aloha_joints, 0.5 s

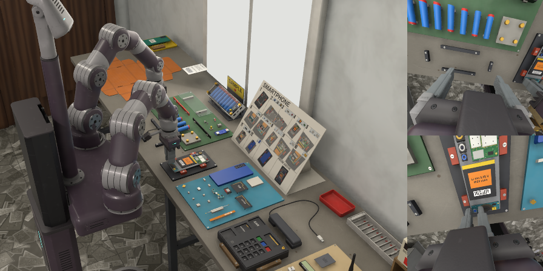R joints -46 29 42 70 0 38 45, 365 123 39, 0 0 -100, 1 -100 0, 16. L joints 25 19 21 100 0 40 -25, 407 349 134, 0 0 -100, 0 -100 0, 94. Torso joints 680. Base. Camera -308 -1447 1354, 38 72 -58, 89 -46 0
[0.429, 0.332, 0.374, 1.744, -0.002, 0.691, -0.428, 1.00, -0.797, 0.510, 0.733, 1.227, 0.001, 0.671, 0.783, 0.17, 0.680, 0.000, 0.000, 0.000]

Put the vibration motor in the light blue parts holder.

[0.429, 0.332, 0.374, 1.744, -0.002, 0.692, -0.428, 1.00, -0.796, 0.536, 0.738, 1.214, 0.002, 0.651, 0.782, 0.17, 0.680, 0.000, 0.000, 0.000]
